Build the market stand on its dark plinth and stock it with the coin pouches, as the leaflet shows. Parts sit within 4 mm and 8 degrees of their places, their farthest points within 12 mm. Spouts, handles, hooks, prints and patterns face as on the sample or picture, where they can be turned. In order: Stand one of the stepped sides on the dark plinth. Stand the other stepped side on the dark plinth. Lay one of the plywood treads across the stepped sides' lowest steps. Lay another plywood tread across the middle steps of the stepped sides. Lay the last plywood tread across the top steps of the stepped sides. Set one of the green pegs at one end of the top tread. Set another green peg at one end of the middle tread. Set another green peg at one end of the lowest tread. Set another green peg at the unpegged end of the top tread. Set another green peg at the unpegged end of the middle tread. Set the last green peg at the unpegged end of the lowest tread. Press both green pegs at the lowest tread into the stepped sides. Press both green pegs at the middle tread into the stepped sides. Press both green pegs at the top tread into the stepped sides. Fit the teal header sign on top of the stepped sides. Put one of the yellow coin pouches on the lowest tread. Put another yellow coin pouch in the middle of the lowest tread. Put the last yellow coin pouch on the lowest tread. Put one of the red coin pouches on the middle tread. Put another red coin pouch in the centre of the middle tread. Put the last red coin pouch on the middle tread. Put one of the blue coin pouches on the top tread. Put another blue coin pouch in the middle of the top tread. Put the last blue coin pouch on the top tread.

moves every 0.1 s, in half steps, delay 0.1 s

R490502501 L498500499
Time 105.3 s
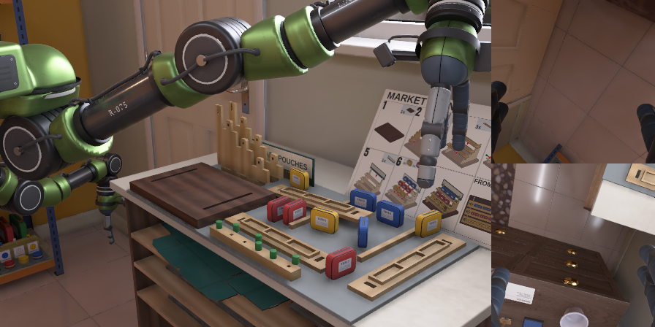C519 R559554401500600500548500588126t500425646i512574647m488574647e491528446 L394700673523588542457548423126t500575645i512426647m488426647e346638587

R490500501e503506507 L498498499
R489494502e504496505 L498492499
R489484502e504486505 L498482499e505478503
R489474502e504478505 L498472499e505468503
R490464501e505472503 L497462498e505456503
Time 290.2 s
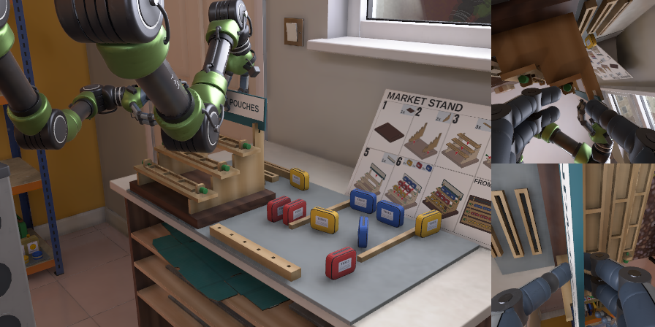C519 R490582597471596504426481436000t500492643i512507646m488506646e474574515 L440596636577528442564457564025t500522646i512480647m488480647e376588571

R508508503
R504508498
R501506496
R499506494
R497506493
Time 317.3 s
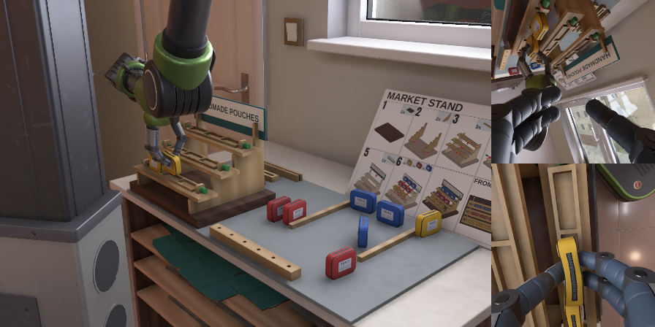C519 R454608568510600499422507438008t500487645i512512647m488513646e473547480 L398563602592538489527459587025t500522646i512480647m488480647e370545510

hold
R504502498499502509500
R508508498496504517500
R509514497496504517500
R508518498494502508500
R501520503486500496500
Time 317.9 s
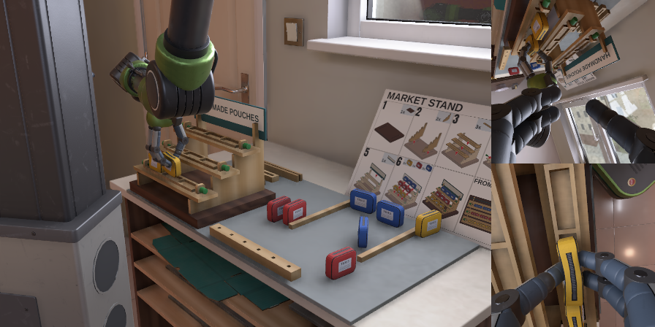C519 R454609568504600497420501439008t500487645i512512647m488513646e475547480 L397563602592538489527459587025t500522646i512480647m488480647e370545510

R494516508477500485500
R493510507479500484500
hold
hold
hold
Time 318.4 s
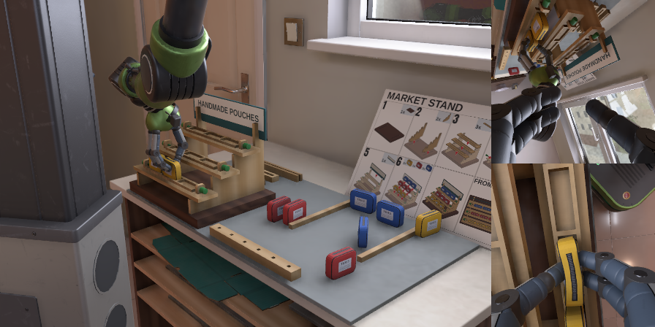C519 R454612569510599486420499440008t500487645i512512647m488513646e470541489 L397563602592538489527459587025t500522646i512480647m488480647e370545510

hold
hold
R501498498
hold
Rt500499500i500499500m500500501
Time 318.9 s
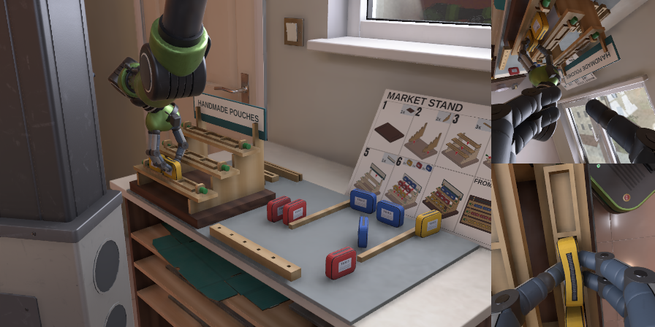C519 R454612569510598486420500440008t500487645i512512647m488513646e470541489 L398563602592538489527459587025t500522646i512480647m488480647e370545510

Rt500497500i500503500m500502500
Rt500494500i500506500m500504500
Rt500494500i500507500m500505500
Ri500505500
hold
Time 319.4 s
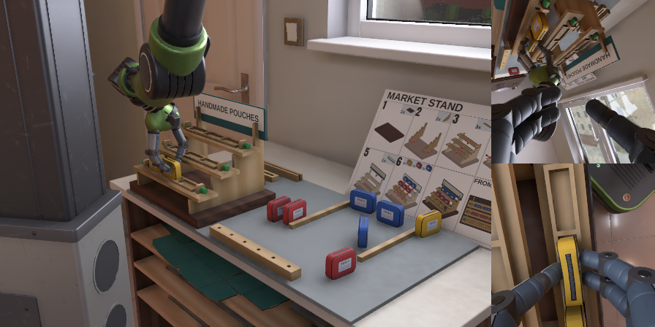C519 R454612569510598486420500440018t500482645i512517647m488517647e470541489 L398563602592538489527459587025t500522646i512480647m488480647e370545510

hold
hold
R497474501t500498500i500503500m500503500
R499448502
R522428493502510501500t500498500
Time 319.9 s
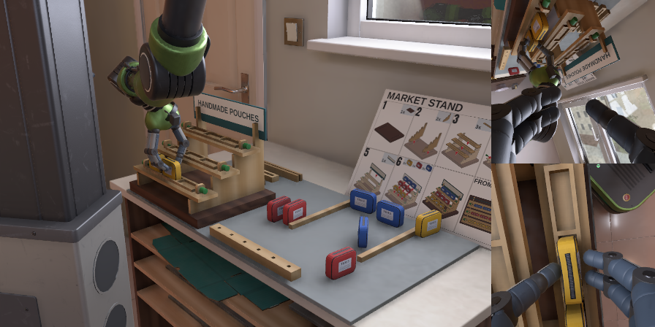C519 R454611569510598486420500440023t500480645i512519647m488519647e470541489 L397563602592538489527459587025t500522646i512480647m488480647e370545510

R555422479502522501500i500501500m500501500
R602428462502538504500
R639436448504548505500
R667450440506554506500
R677462435506556506500
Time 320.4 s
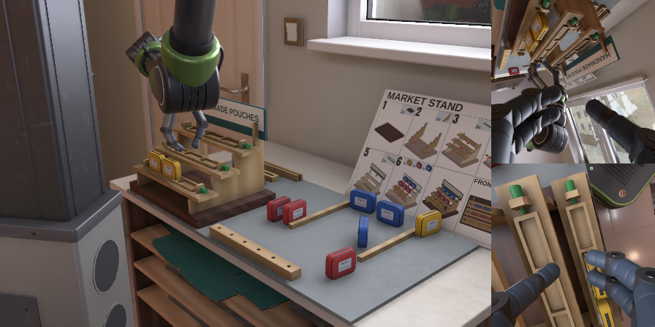C519 R469597564505599487410499456026t500478645i512521647m488521647e477546483 L397563602592538489527459587025t500522646i512480647m488480647e370545510

R681476432506558506500
R684486432507558504500
R684494432507558504500
R684502432507558504500
R683510434508558506500
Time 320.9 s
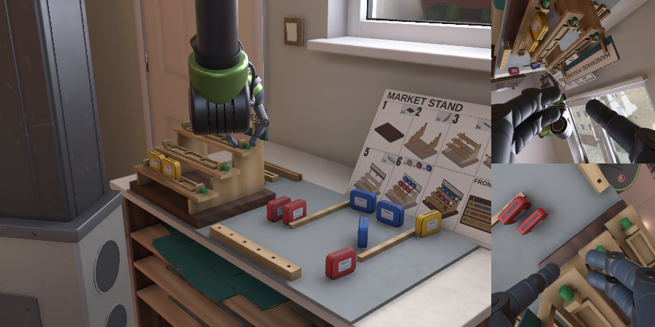C519 R507593551495600492400495498026t500478645i512521647m488521647e494554470 L397563602592538489527459587025t500522646i512480647m488480647e370545510

R683516434508558506500
R683522434508556506500
R681526432508556506500
R681532432508556506500
R678538433508556506500
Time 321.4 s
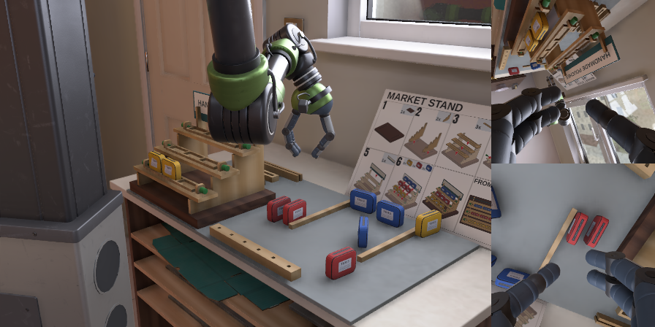C519 R542598538489599501407489535026t500478645i512521647m488521647e503555464 L398563602592538489527459587025t500522646i512480647m488480647e370545510

R678542433510556507500
R675546434511554505500
R675550434511554505500
R671554433510554507500
R668558434510554507500
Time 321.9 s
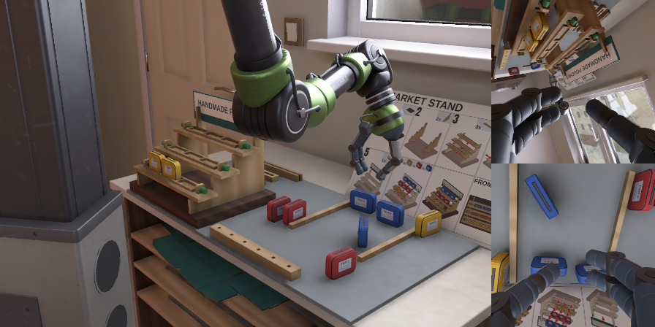C519 R577607526486598512427481565026t500478645i512521647m488521647e516553464 L398563602592538489527459587025t500522646i512480647m488480647e370545510

R659562437510550507500
R627562449508544506500
R588556465507534504500
R549538480
R521520490503510499500
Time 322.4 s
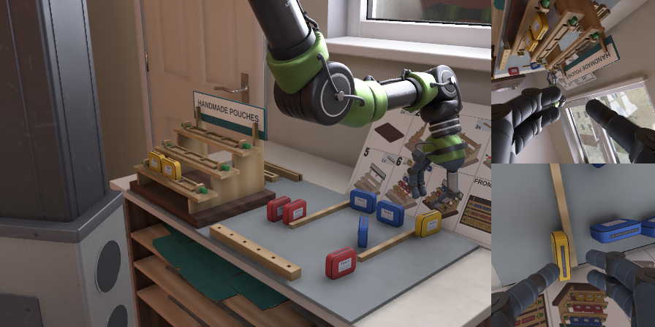C519 R600619517486597521449474582026t500478645i512521647m488521647e531546467 L398563602592538489527459587025t500522646i512480647m488480647e370545510

R506506494501504498500
hold
hold
hold
R496518502
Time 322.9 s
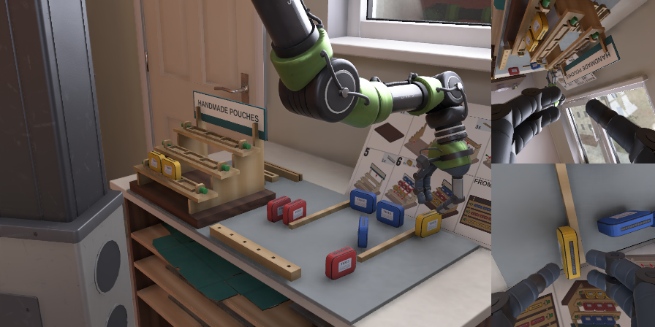C519 R601620517487597522450474583026t500478645i512521647m488521647e532546467 L398563602592538489527459587025t500522646i512480647m488480647e370545510

R495538504503498499500
R494552506
R492556504
R494540501
hold
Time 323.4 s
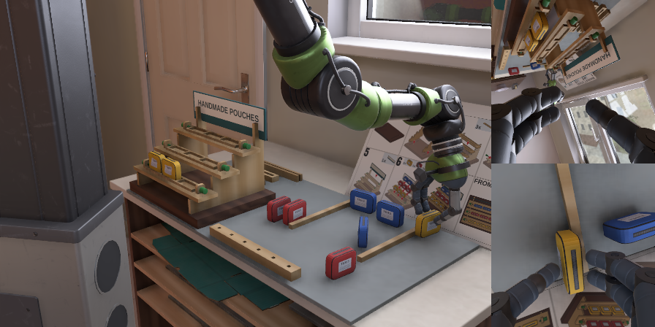C519 R600628518487596523449474582026t500478645i512521647m488521647e533545469 L398563602592538489527459587025t500522646i512480647m488480647e370545510

R498508499500500500500
hold
hold
hold
R501498498t500504500i500496500m500495500
Rt500505500i500495500
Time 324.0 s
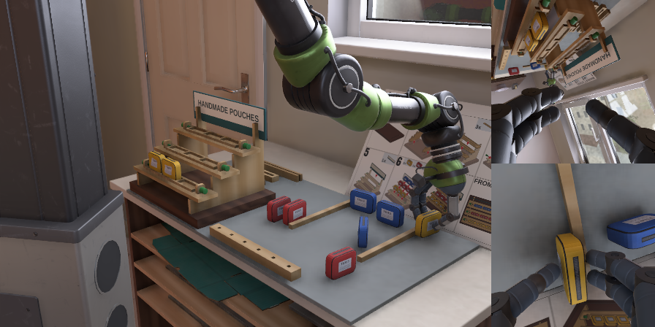C519 R600630518486596523449474582025t500479645i512521647m488520647e534545469 L398563602592538489527459587025t500522646i512480647m488480647e370545510

Ri500495500m500495500
R499500497t500505500i500495500m500495500
Rt500503499i500498499m500497499
Rt500505499i500496499m500496499
Rm500496499
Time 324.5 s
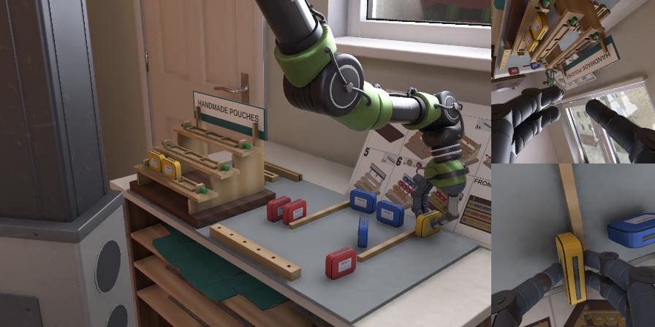C519 R600630518486596523449474582013t500484645i512515646m488514646e534544469 L398563602592538489527459587025t500522646i512480647m488480647e370545510

R498494499t500504499
R497476498503502499500m500497499
R488456497506504499500t500503499i500498499m500497499
R451440494511514498500
R407434492517522499500
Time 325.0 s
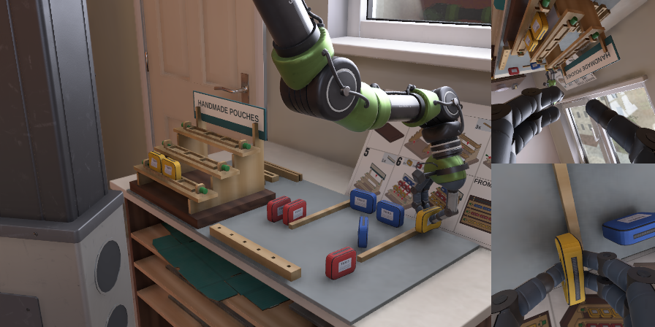C519 R599625518488596525451472583008t500487645i512513646m488512646e530547466 L398563602592538489527459587025t500522646i512480647m488480647e370545510

R363434489523532501500i500498500
R336436488528538502500
R320440489531544504500
R314444492531548508500
R314448499528552511500
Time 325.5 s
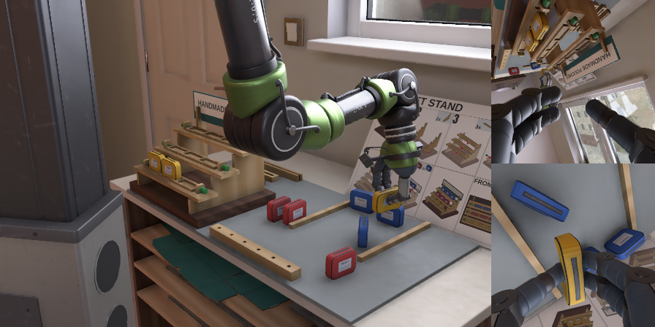C519 R569613517497590544473457586007t500487645i512512646m488511646e504558448 L398563602592538489527459587025t500522646i512480647m488480647e370545510

R313454504528554516500t500501500m500499500
R314458509524556518500i500499500
R314460514522558522500i500500501
R314464524517560525500t500501500
R316468532512560529500
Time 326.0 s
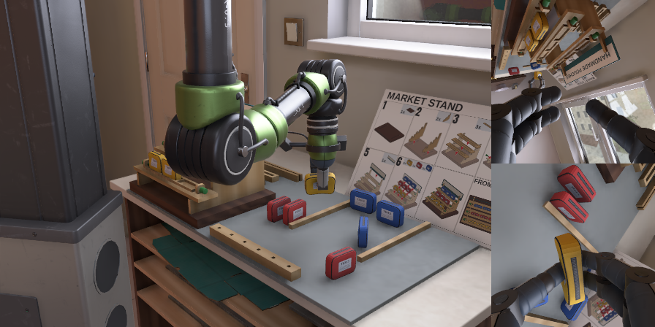C519 R534604521508582557511443581008t500487645i512512647m488512646e489558429 L398563602592538489527459587025t500522646i512480647m488480647e370545511

R317472542505558532500
R320478551497558534500
R322486563490556534500
R326492575484554532500
R329498589479550529500t500501500
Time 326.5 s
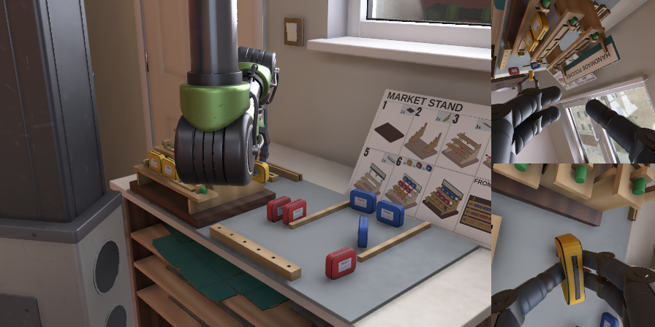C519 R499600532513585551552450569008t500487645i512513647m488512646e493559430 L398563602592538489527459587025t500522646i512480647m488480647e370545511

R335506597474546526500
R345520604471540522500
R362530603469534518500
R397538583474524514500
R434538557482516510500
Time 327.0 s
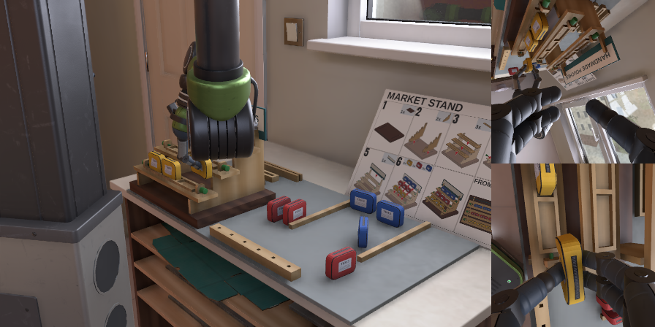C519 R473604549513593533573468560008t500487645i512513647m488511646e492558453 L398563602592538489527459587025t500522646i512480647m488480647e370545511

R467528528489510505500
hold
R496504502
hold
hold
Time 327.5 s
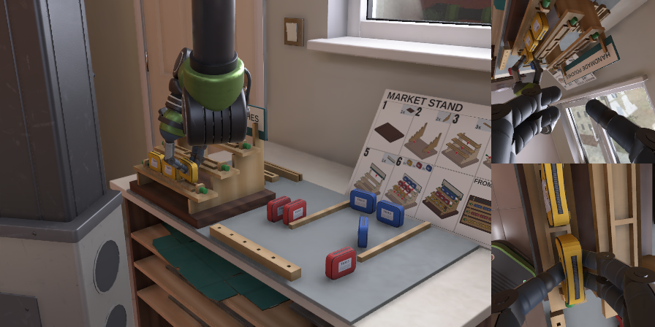C519 R467608555512596526578474557008t500487645i512513647m488511646e489555465 L398563602592538489527459587025t500522646i512480647m488480647e370545510

hold
R502502497502496501500
R502504494502492501500
R502512494
R501516496500496500500
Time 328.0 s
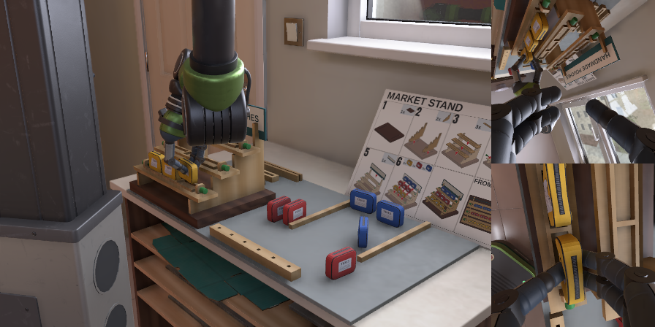C519 R467609555511596527576474559008t500487645i512513647m488511646e489555464 L397563602592538489527459587025t500522646i512480647m488480647e370545510

R499518502489498491500
R494516508480500482500
R494510508480500482500
R497504505486500488500
hold
